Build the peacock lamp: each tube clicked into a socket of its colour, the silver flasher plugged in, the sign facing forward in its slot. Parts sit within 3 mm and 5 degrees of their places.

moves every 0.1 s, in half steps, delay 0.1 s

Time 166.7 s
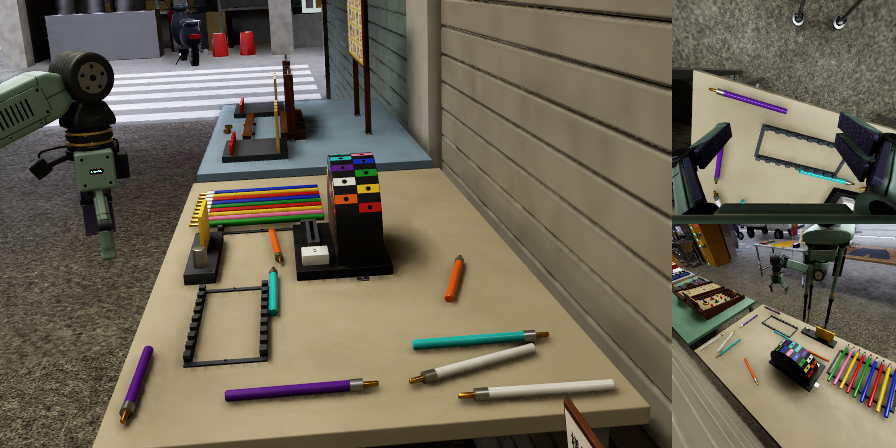C517 R413589522500600500463500593120e345558470

hold
B502502499
B508506496
B516512492
B525518488
B533523484
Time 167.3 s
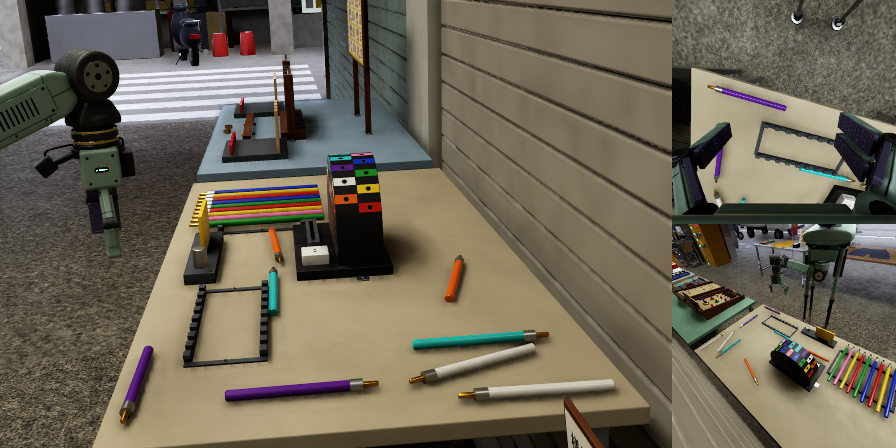C517 R416589524500600500465500594120e347558472

B540528481
B546532478
B550535476
B555538473
B558540472
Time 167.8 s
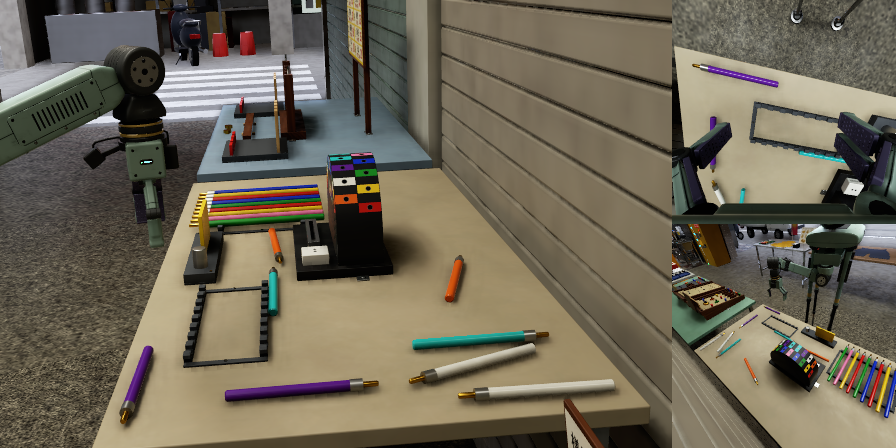C517 R431589535500600500472500596120e357558487

B559540472
B558540472
B558540471
B555539473
B551536475
